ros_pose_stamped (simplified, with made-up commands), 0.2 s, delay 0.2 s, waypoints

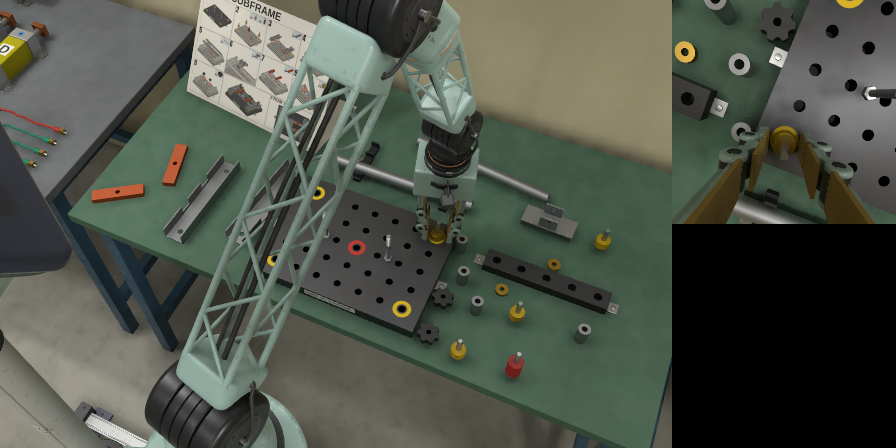R 581 -344 55, 0 0 -100, 7 100 0, 40. Base. Camera -335 -282 1368, 57 10 -82, 12 -99 -4
pose: {position: {x: 0.5805, y: -0.3442, z: 0.0546}, orientation: {x: -0.034, y: -0.999, z: -0.001, w: 0.001}}
gripper: {position: 0.0403}
base: {forward: 0.0000, left: 0.0000, turn_left: 0.000}

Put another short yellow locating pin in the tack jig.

pose: {position: {x: 0.5756, y: -0.3448, z: 0.0646}, orientation: {x: -0.034, y: -0.999, z: 0.001, w: -0.001}}
base: {forward: 0.0001, left: 0.0002, turn_left: 0.000}
